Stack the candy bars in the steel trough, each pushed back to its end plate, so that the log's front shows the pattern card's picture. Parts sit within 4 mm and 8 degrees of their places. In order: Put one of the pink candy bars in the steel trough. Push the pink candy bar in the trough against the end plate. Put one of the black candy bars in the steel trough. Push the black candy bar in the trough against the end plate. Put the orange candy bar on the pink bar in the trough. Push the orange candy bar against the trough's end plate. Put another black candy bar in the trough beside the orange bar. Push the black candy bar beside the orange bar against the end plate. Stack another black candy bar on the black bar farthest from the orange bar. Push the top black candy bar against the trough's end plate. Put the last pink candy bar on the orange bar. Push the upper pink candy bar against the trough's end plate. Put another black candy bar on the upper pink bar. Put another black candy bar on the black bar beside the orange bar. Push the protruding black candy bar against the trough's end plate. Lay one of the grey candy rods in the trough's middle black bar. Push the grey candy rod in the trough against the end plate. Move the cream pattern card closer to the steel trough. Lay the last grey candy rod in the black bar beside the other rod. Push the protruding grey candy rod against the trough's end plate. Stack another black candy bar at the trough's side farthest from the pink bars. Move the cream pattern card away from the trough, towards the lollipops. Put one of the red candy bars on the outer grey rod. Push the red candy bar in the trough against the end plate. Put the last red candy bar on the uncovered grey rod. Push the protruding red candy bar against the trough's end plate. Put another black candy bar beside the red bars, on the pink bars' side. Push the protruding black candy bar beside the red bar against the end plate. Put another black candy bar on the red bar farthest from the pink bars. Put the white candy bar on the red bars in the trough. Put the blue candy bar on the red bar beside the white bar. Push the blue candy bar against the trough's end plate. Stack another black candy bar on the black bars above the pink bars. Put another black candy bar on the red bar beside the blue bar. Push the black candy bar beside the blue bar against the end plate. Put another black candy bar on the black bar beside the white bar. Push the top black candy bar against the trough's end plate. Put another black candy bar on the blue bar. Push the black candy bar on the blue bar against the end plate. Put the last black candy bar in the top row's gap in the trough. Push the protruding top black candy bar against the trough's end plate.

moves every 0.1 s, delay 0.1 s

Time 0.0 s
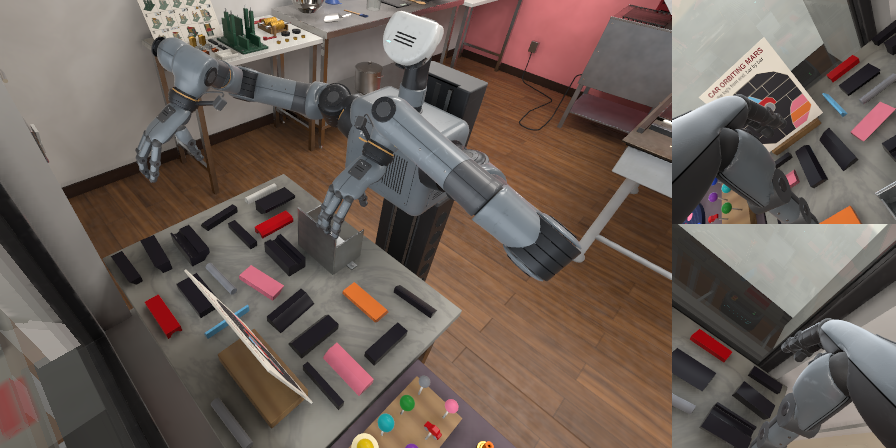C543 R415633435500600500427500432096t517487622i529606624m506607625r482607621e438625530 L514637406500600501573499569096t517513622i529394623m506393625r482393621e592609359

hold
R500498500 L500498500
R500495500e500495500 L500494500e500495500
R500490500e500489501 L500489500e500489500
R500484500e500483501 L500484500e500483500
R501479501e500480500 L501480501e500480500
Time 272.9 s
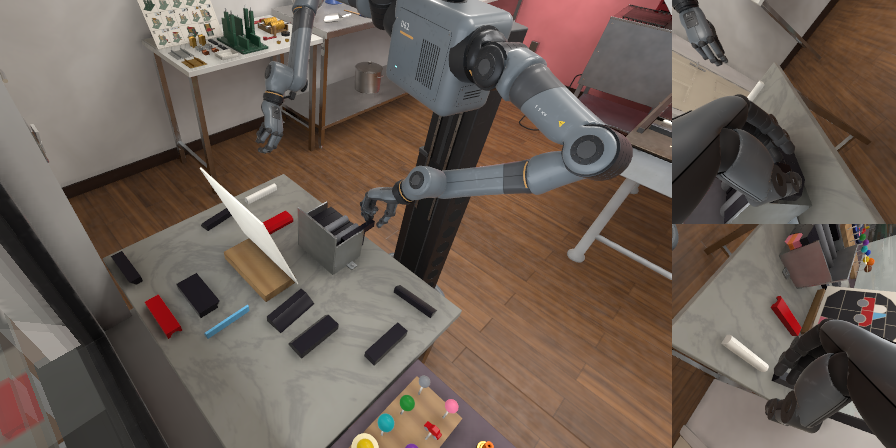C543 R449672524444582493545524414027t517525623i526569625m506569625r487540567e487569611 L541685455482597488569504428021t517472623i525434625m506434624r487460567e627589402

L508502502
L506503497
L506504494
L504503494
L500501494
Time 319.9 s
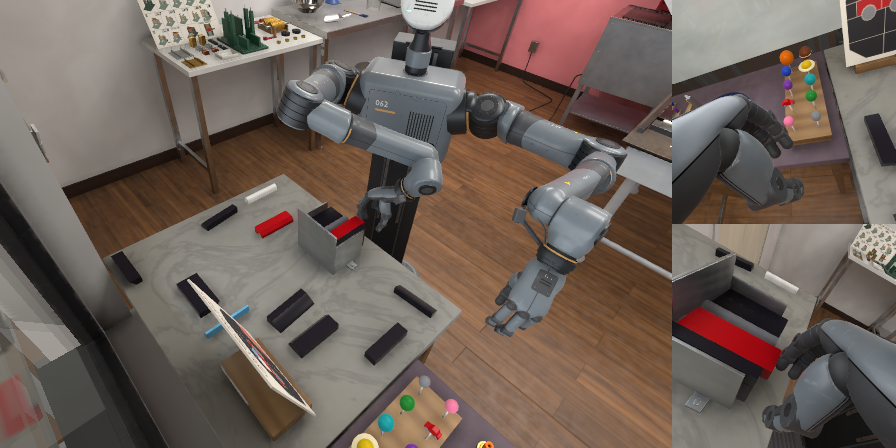C543 R536685450485598484431501572042t517517623i526576625m506576624r487540566e485602457 L589654358486597521543487589035t516479624i526427624m506428625r487459567e662618441

R499499500
R504497505
R509492509e507493499
R509485508e510483501
R507481506e509475504
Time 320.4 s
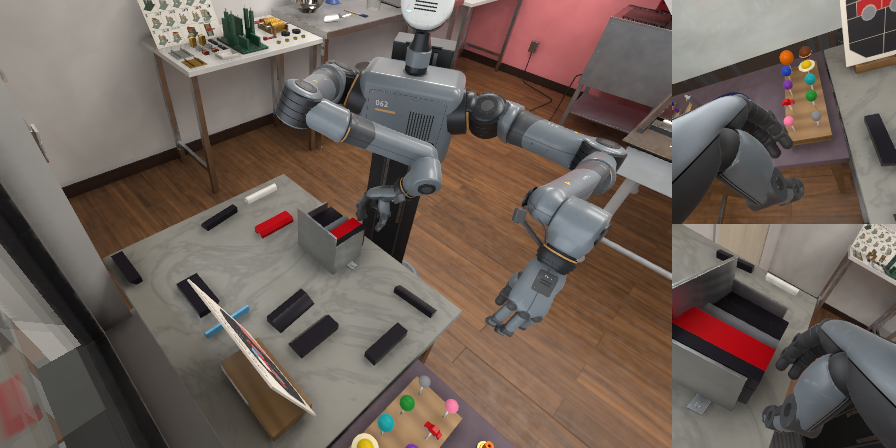C543 R536683450485597484431501572042t517517623i526576625m506576624r487540566e486601457 L589654358486597521543487589035t516479624i526427624m506428625r487459567e662618441

R503487504e506483504
hold
hold
hold
B500500499
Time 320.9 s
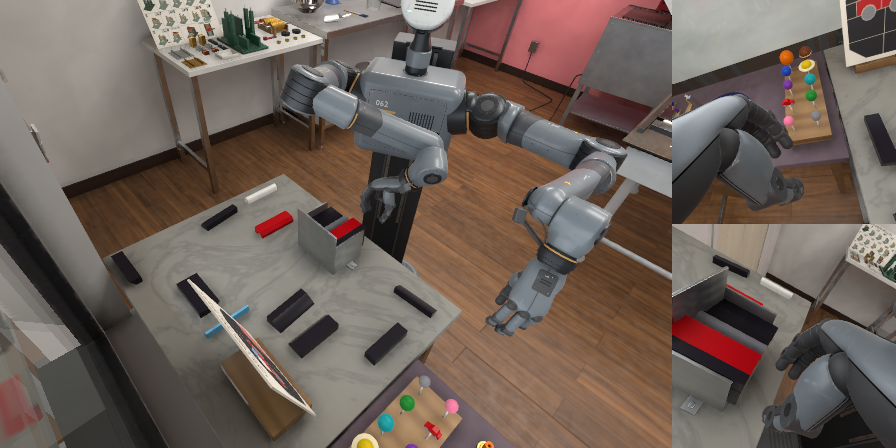C543 R538678452485597484431501572042t517517623i526576625m506576624r487540566e488594459 L590654358486597521543487589035t516479624i526427624m506428625r487459567e662618441

B497500489
B493500472
L498499501 B488500455
L496498502 B485501445
B484501441
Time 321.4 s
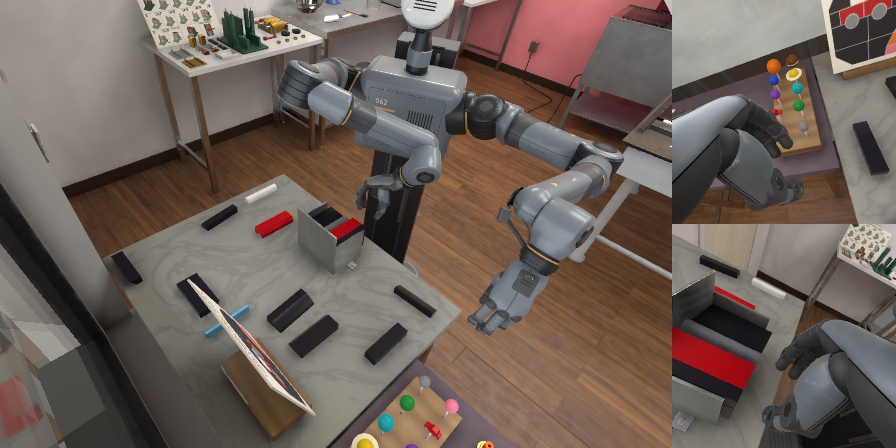C543 R533678457483597485436501577042t517517623i526576625m506576624r487540566e484594467 L578655359487597523550487586035t516479624i526427624m506428625r487459567e656618437

L499499502 B486501447
B489500459
L502501498 B493500476
B497500492
L503501498
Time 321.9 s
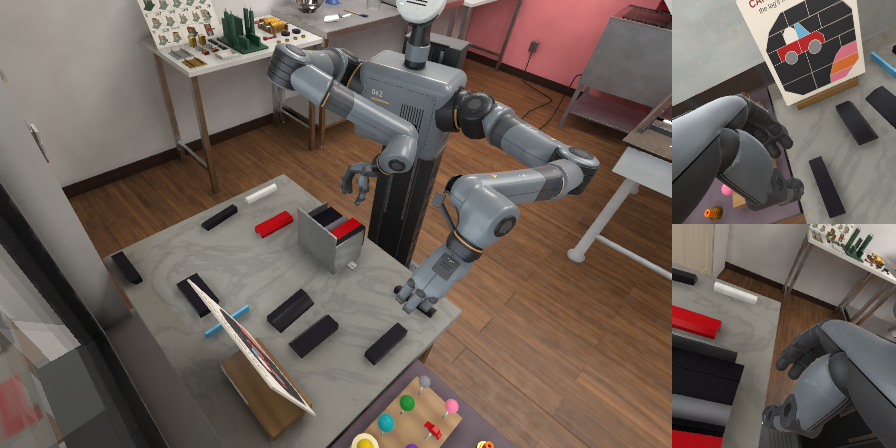C543 R523678471481597488451501587042t517517623i526576625m506576624r487540566e476594490 L548654367492597524565487575035t516479624i526427624m506428625r487459567e639618428

hold
hold
hold
R495498500500504500500t500499500i500501500m500501500 B500500500
R491496500500509499500t500495500i500505500m500505500
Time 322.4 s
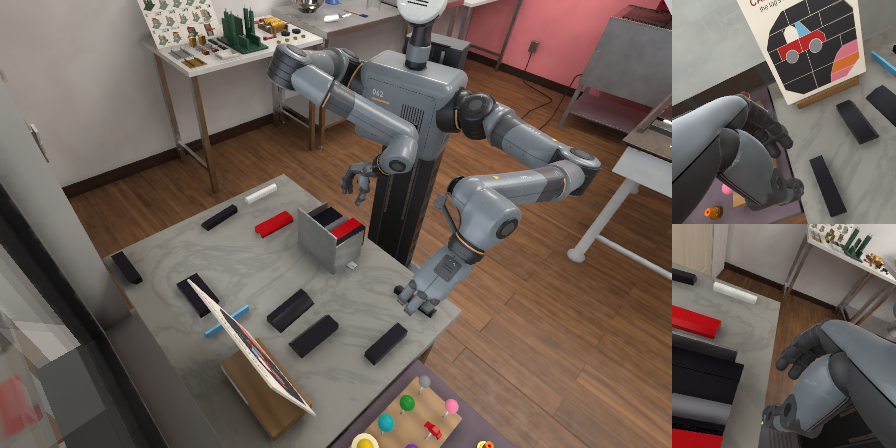C543 R523678471481597488451501587042t517517623i526576625m506576624r487540566e477594489 L550654367492597524565487575035t516479624i526427624m506428625r487459567e640618429

R488496499500513499500
R486496499501515499500
R484496500501516499500
R482496500500518499500e485497513
R482497500500519498500e484497515
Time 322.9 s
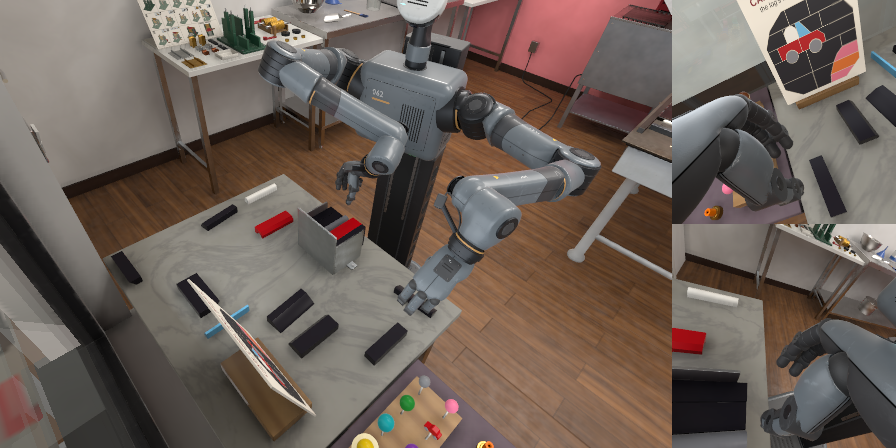C543 R516676470480598494474501597052t517513623i527581625m506581624r487540566e470594494 L550654367492597524564487575035t516479624i526427624m506428625r487459567e640618429

R482497500500519498500
R482499500500519499500
R482500499500519499500
R483501500500518498500
R483502500500518498500e487500515
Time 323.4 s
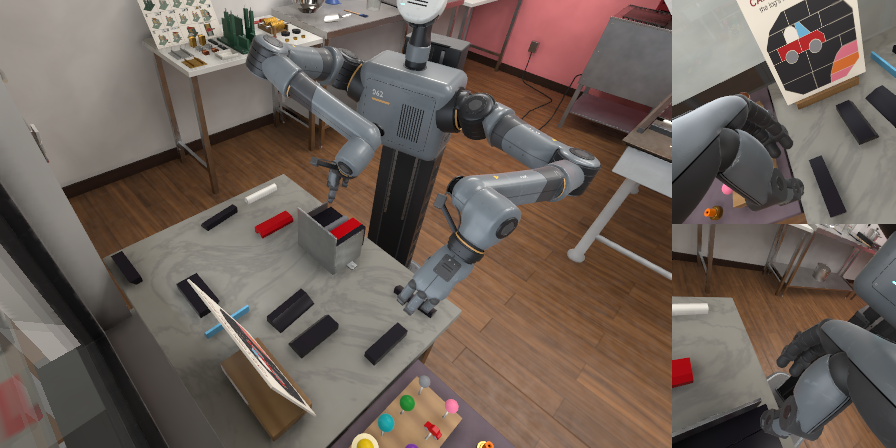C543 R506675470482598501511501599052t517513623i527581625m506581624r487540566e460594503 L549654367492597524565487575035t516479624i526427624m506428625r487459567e640618429

R482502499500519499500e489498515
R482502499500519499500
R482504499500518498500
R482504499499519498500
R481504499499519499500
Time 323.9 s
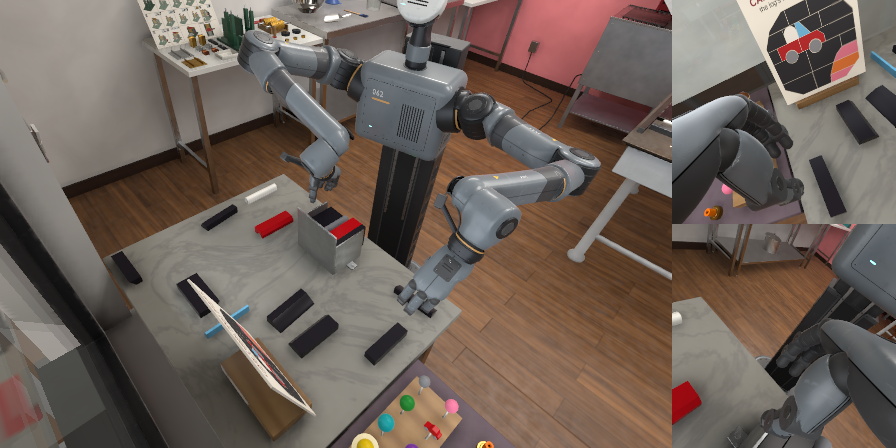C543 R496676470487599506545500589052t517513623i527581625m506581624r487540566e453595511 L550654367492597524565487575035t516479624i526427624m506428625r487459567e640618429

R481505498499519499500
R481506498499519499500e492501515
R482506498499518499500
R482506497499519499500
R482507497499519499500
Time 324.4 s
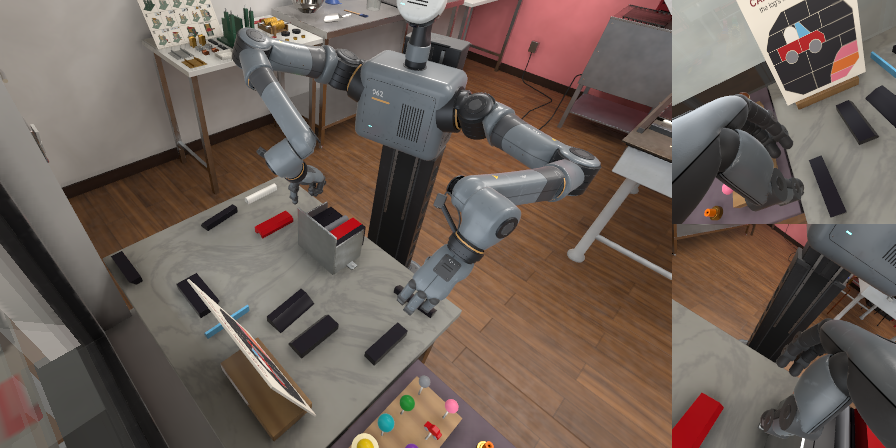C543 R486679469491599509574501567052t517513623i527581625m506581624r487540566e448596521 L549654367492597524565487575035t516479624i526427624m506428625r487459567e640618429

R481506497498519499500
R481507497498519499500
R482507496499519499500e496501513
R482507496499518500500
R483506495498518500500
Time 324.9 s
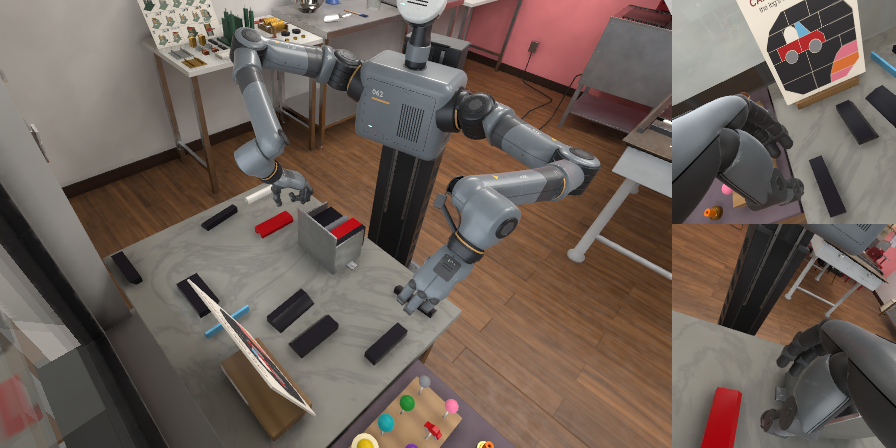C543 R476683468497600509594500535052t517513623i527581625m506581624r487540566e444599529 L549654367492597524565487575035t516479624i526427624m506428625r487459567e640618429

R483507496498519499500
R484507496498519499500
R484507496498519500500
R485507496498518500500e498499511
R486507495498518500500
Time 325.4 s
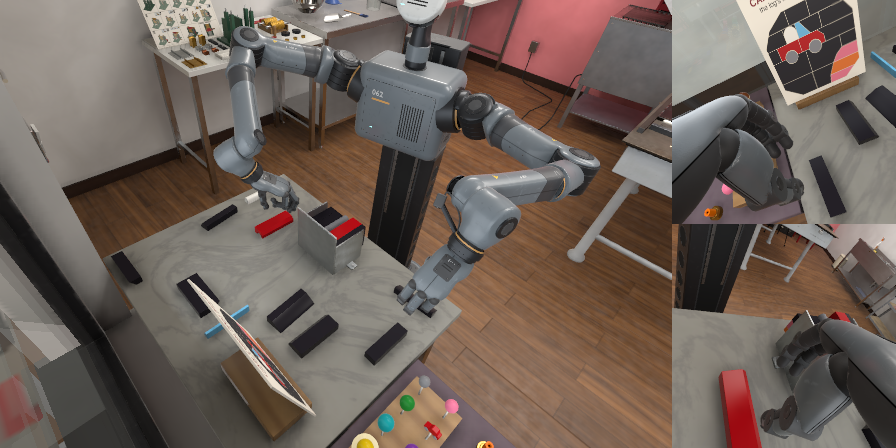C543 R467687465500600506600500500052t517513623i527581625m506581624r487540566e442601537 L549654367492597524565487575035t516479624i526427624m506428625r487459567e640618429

R488507495499519501500
R488507497499519501500
R489507497498519500500
R490507497498519500500
R492507498498518501500
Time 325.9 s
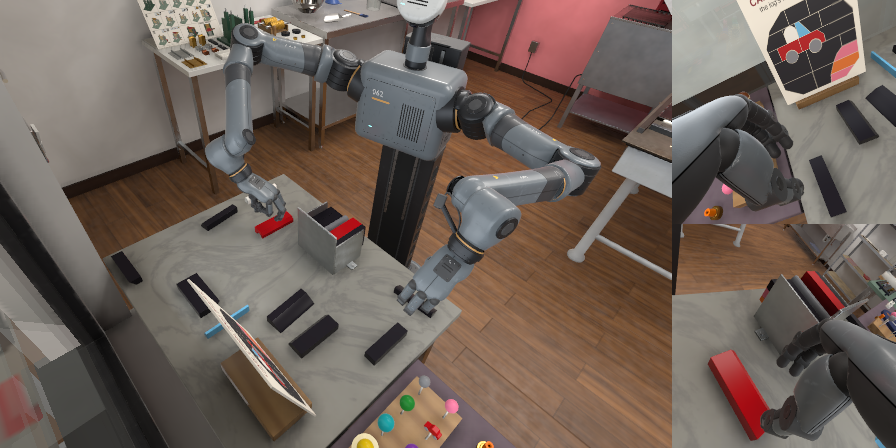C543 R460691463501600504593500464052t517513623i527581625m506581624r487540566e441601543 L550654367492597524565487575035t516479624i526427624m506428625r487459567e640618429

R493507497498518501500e501495510
R494507497499518500500
R495506498499517501500
R497505499499514501500
R498504500499511501500
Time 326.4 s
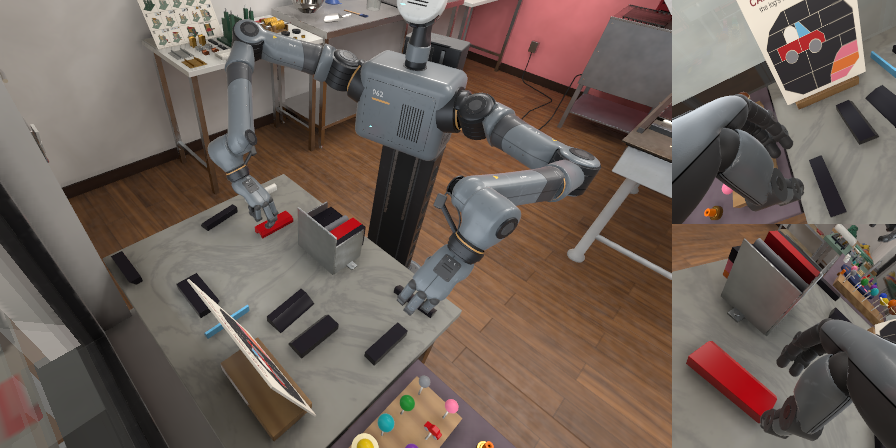C543 R456695461501600501575500434052t517513623i527581625m506581624r487540566e441599548 L549654367492597524565487575035t516479624i526427624m506428625r487459567e640618429

R499502500499506500500
hold
R500500500
hold
R500502500
R501509500500500501500
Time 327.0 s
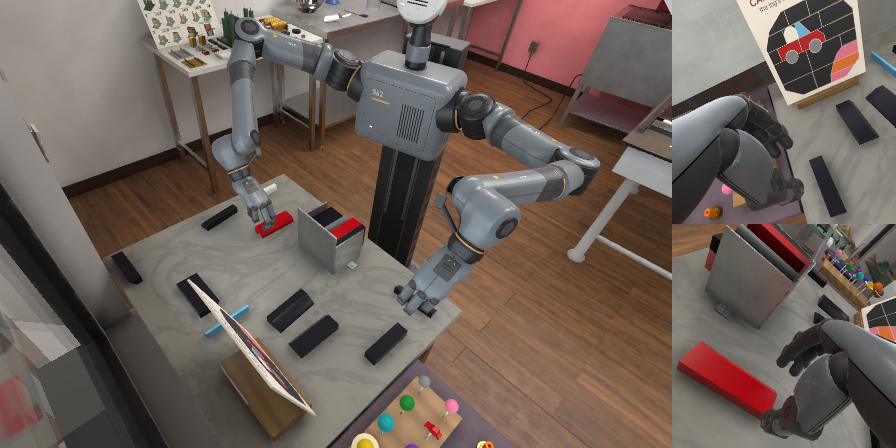C543 R456696461501600500568500427052t517513623i527581625m506581624r487540566e441599550 L549654367492597524565487575035t516479624i526427624m506428625r487459567e640618429

R502517500
R502521500
R501520500t500504500i500497500m500498500e499505489
R501517500t500506500i500495500m500495500e499505490
R500511499t500506500
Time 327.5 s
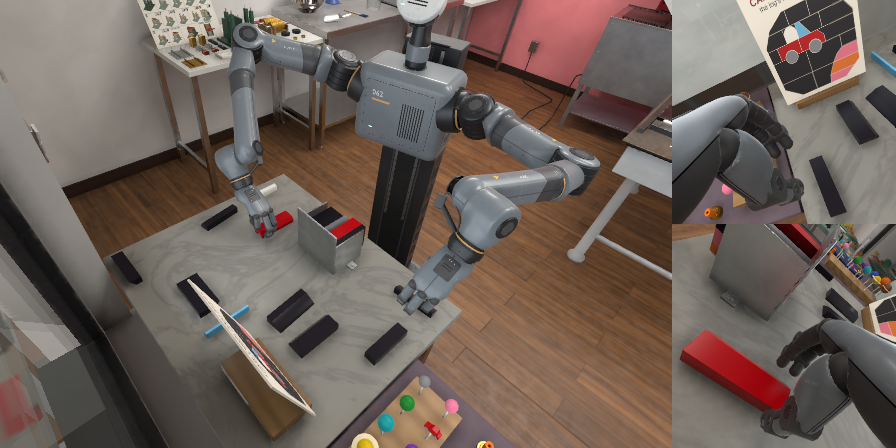C543 R457705461500600500568500427051t517513623i527581625m506581624r487540566e440602546 L549654367492597524564487575035t516479624i526427624m506428625r487459567e640618429

R500506501t500505500i500495500m500495500
Rt500504500i500495500m500495500
Ri500495500
R500501500t500504500i499495500m500495500
Ri500497500m500498500
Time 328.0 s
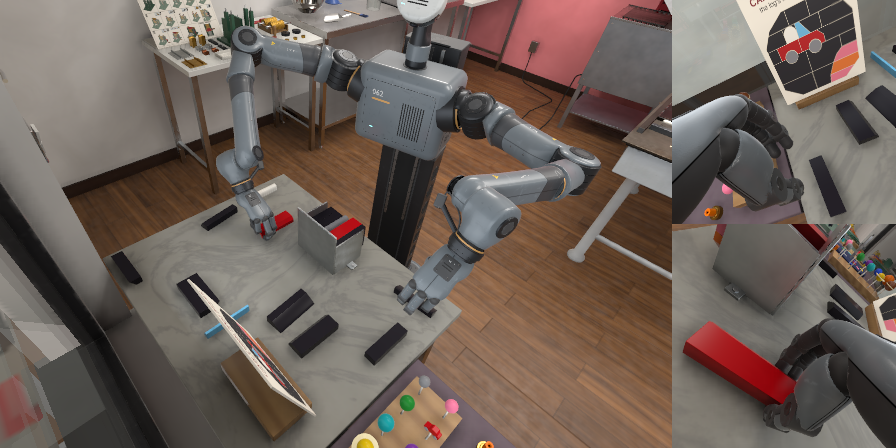C543 R457708461500600500568500427038t516519624i526574625m506574624r487540566e440603544 L550654367492597524565487575035t516479624i526427624m506428625r487459567e640618429

R500501500t502516497i499493498m500494498r500500498
Rt503527493i499488497m500489496r500500497
Rt503530491i499486496m500487495
Rt503531491i499485497m500486496r500500497
Ri499484496r500500497
hold
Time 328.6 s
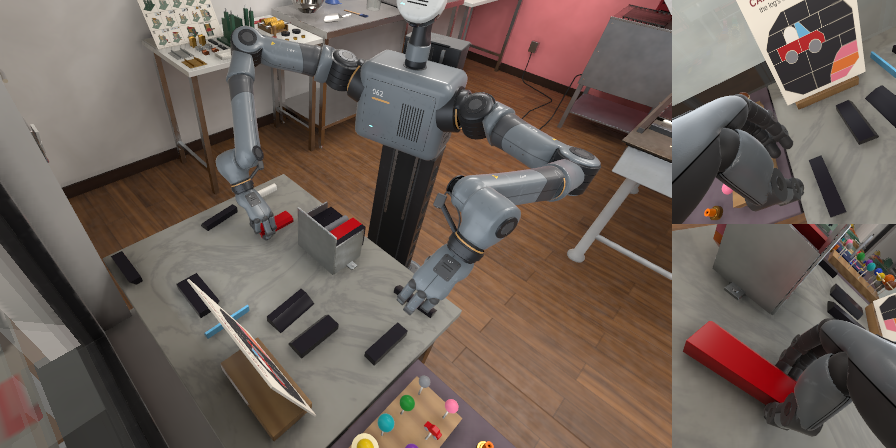C543 R456708461500600500568500427034t516521623i526572624m506572624r487540563e440603544 L549654367492597524565487575035t516479624i526427624m506428625r487459567e640618429

Rm500486495r500500497
R500499500
R500489500
R500478500500498500500r500501498
R501479500500493500500
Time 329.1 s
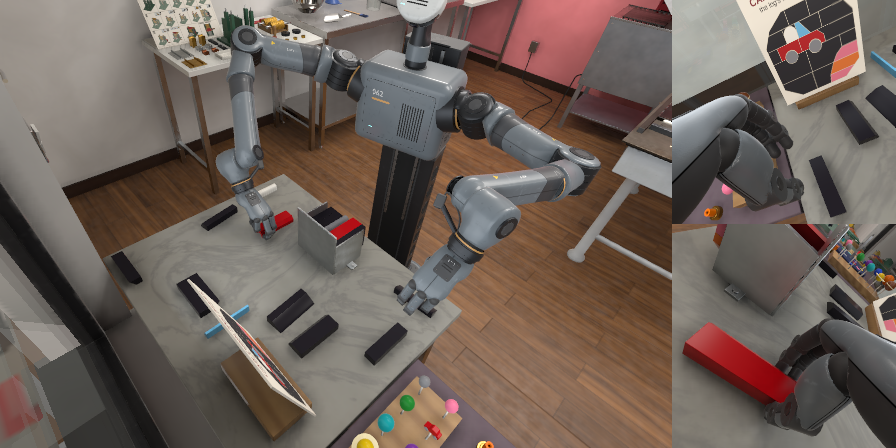C543 R456706461500600500568500427034t516521624i526571625m506572624r487540559e440602545 L549654367492597524564487575035t516479624i526427624m506428625r487459567e640618429

R502486500500488500500
R502490500500484500500r500501499
R503491500500482500500e500502491
R504491501501481500500e501499490
R507490501501481500500
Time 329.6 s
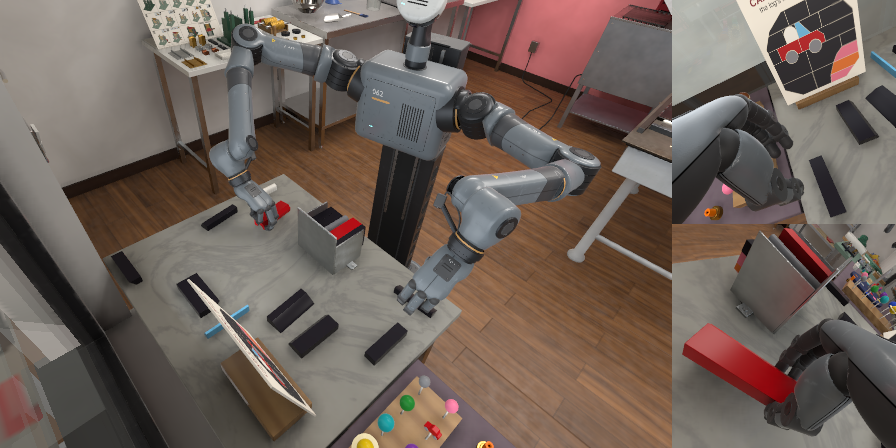C543 R457698461499600499584500445034t516521624i526571625m506572624r487542557e440602545 L549654367492597524564487575035t516479624i526427624m506428625r487459567e640618429

R508489501500481500500
R509489502500481500500
R510489502500481500500
R511489502501481500500
R512489502501481500500e502498488
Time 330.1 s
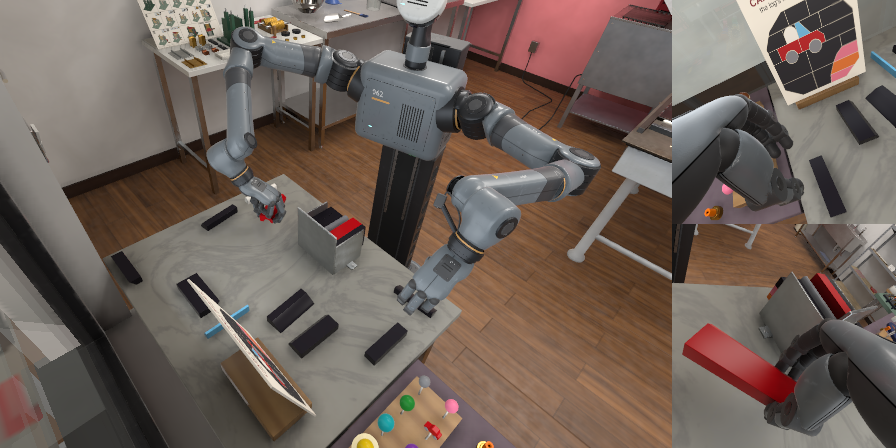C543 R462693462499600499598500479034t516521624i526571625m506572624r487542557e441603541 L549654367492597524564487575035t516479624i526427624m506428625r487459567e640618429

R513489502500481500500e503495487
R515489502500481500500
R516489503501481500500
R516489503501481500500
R517490502500481500500
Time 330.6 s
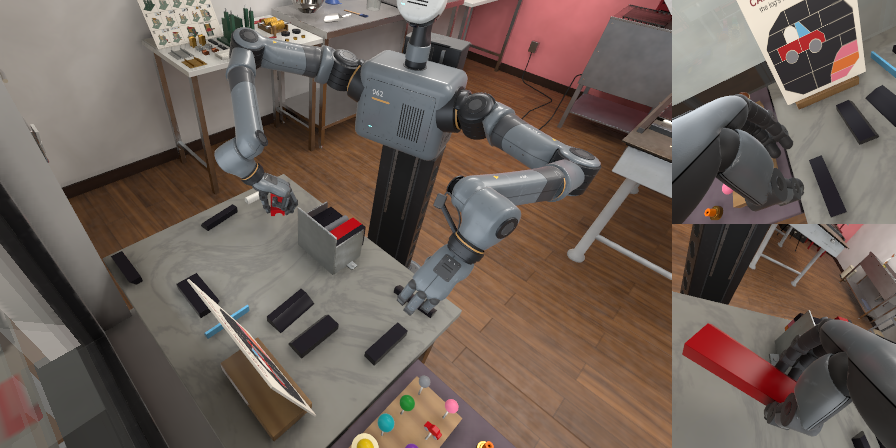C543 R469687463500600499599500516034t516521624i526571625m506572624r487542557e442601534 L550654367492597524564487575035t516479624i526427624m506428625r487459567e640618429

R518490502500481500500
R518490502500481500500e505496485
R519491502501481500500e506495484
R519491502501481501500e507495483
R520492502500481501500e507496484
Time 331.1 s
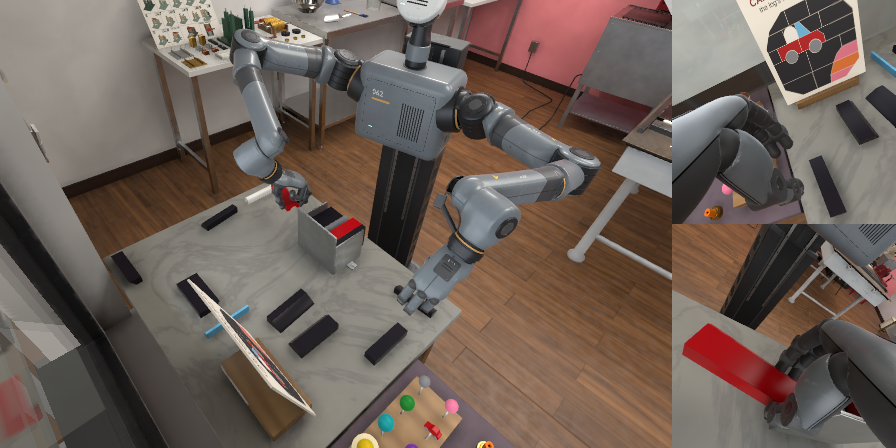C543 R479681464500600500586500551034t516521624i526571625m506572624r487542557e444599527 L549654367492597524565487575035t516479624i526427624m506428625r487459567e640618429

R521492502500481500500e507497484
R521493501501481500500e507498484
R521493501500481500500e508498483
R521494501500481500500e509497484
R521494501500481500500e510498483
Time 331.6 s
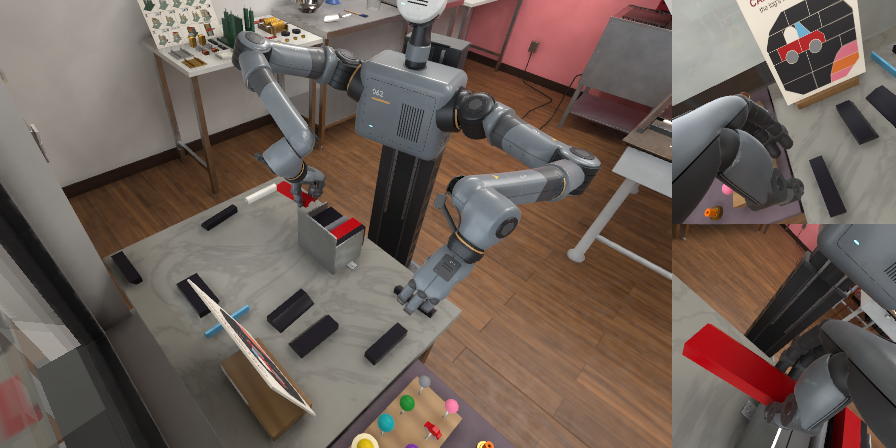C543 R490677465500600500562500579034t516521624i526571625m506572624r487542557e448598518 L549654367492597524564487575035t516479624i526427624m506428625r487459567e640618429

R521495501501481500500e511498482
R521496500501481500500e512498481
R521497500500482500500
R521497500500481500500
R520498500500481500500
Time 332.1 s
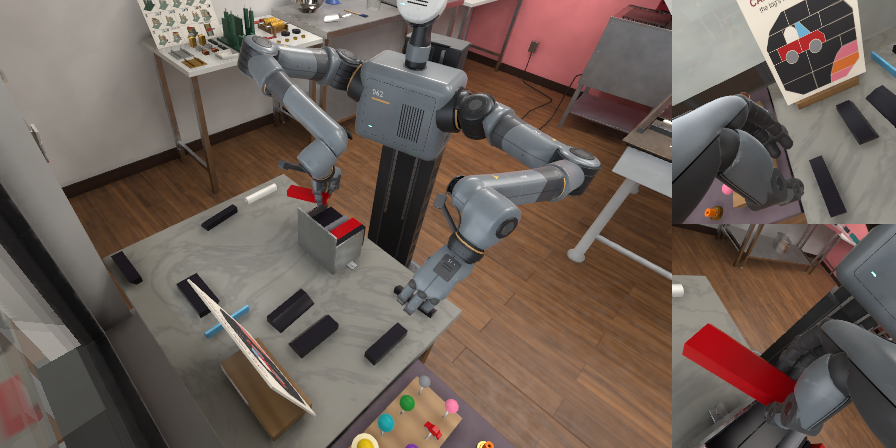C543 R502675465500600500529500596034t516521624i526571625m506572624r487542557e454597509 L549654367492597524564487575035t516479624i526427624m506428625r487459567e640618429

R519499500500481500500
R519499499500481501500e516498483
R518500499500481501500e516497484
R517501499500481500500e515499485
R517501499500481500500e515500486
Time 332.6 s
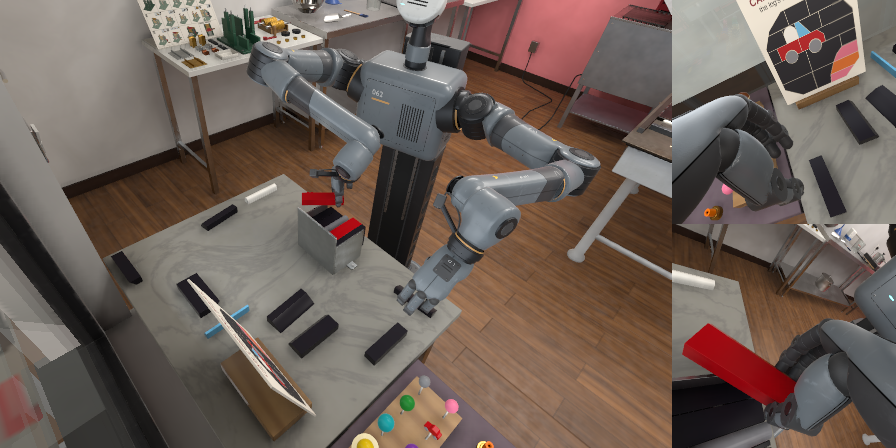C543 R512674464500600500492500600034t516521624i526571625m506572624r487542557e462597499 L549654367492597524565487575035t516479624i526427624m506428625r487459567e640618429

R515502499499481500500e515501487
R513502498499482500500e513502489
R512503498500481500500e513502489
R510503499500481500500e513502490
R508503499500483500500e510501493
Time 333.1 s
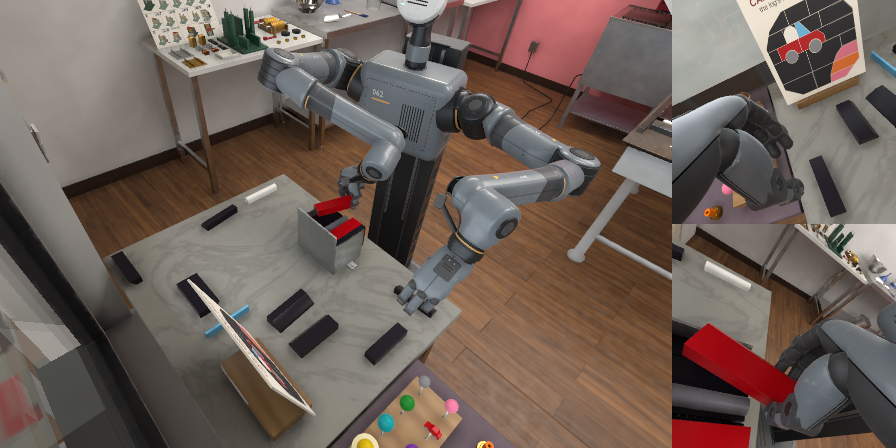C543 R520676463500600500457500590034t516521624i526571625m506572624r487542557e470598492 L549654367492597524565487575035t516479624i526427624m506428625r487459567e640618429

R506503499500484500500e507501495
R504503499499486500500e506500496
R502503499499488500500
hold
R500500500500498501500
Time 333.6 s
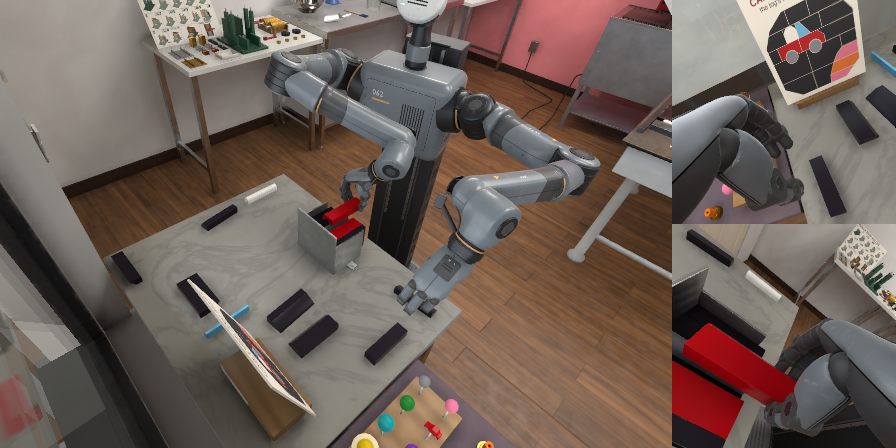C543 R524678462500600500432500574034t516521624i526571625m506572624r487542557e474598489 L550654367492597524565487575035t516479624i526427624m506428625r487459567e640618429

hold
hold
R498504502499501500500
R497509504497501500500
R498510503
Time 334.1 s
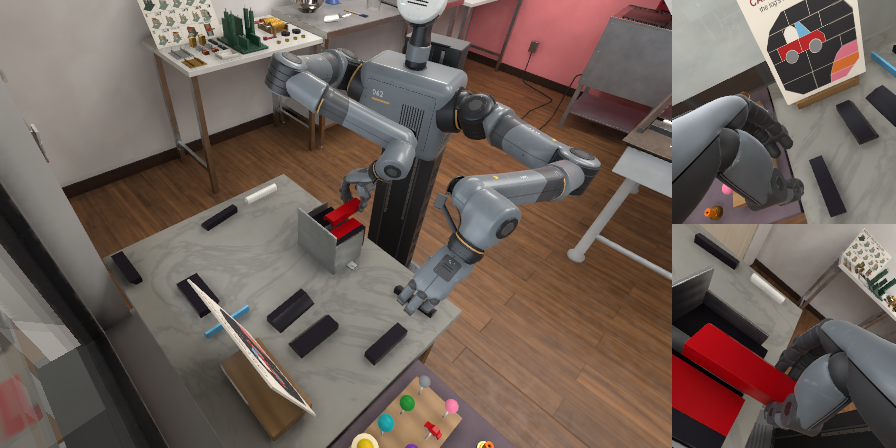C543 R523679462500600499431500573034t516521624i526571625m506572624r487542557e474599489 L550654367492597524565487575035t516479624i526427624m506428625r487459567e640618429

R499509500
R501509499
R502509498
R502508498499501501500
R501506499
